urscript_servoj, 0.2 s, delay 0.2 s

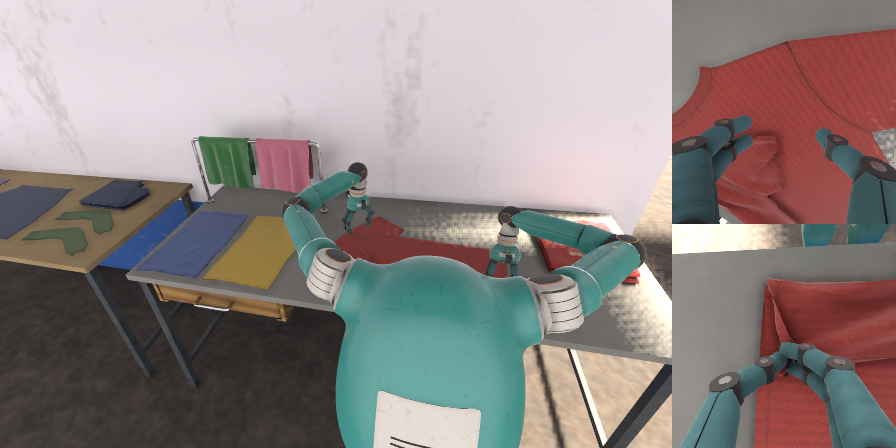R joints 87 68 -67 103 103 -96 -35, 414 -232 836, -38 0 -92, 0 100 0, 0, tips 0 -5 143, 12 4 144, -12 8 145. L joints 95 61 -60 76 -93 96 -9, 596 277 899, -1 0 -100, 71 -71 -1, 70, tips 0 44 146, 12 -43 147, -12 -43 147. Torso joints 414. Base. Camera -534 40 1683, 80 23 -55, 24 -97 -6
servoj([1.5221, 1.1811, -1.1765, 1.7952, 1.8060, -1.6797, -0.6117]) # right
rq_move(255) # right
set_thumb([0.000, -0.005, 0.143]) # right
set_index([0.012, 0.004, 0.144]) # right
set_middle([-0.012, 0.008, 0.145]) # right
servoj([1.6541, 1.0727, -1.0473, 1.3280, -1.6212, 1.6704, -0.1653]) # left
rq_move(114) # left
set_thumb([0.000, 0.044, 0.146]) # left
set_index([0.012, -0.043, 0.147]) # left
set_middle([-0.012, -0.043, 0.147]) # left
set_torso([0.414])
set_base([0.000, 0.000, 0.0000])

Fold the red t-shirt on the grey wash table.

servoj([1.5151, 1.1470, -1.1888, 1.7240, 1.8111, -1.6994, -0.6510]) # right
set_thumb([0.000, 0.001, 0.139]) # right
set_index([0.012, 0.000, 0.143]) # right
set_middle([-0.012, 0.001, 0.142]) # right
rq_move(113) # left
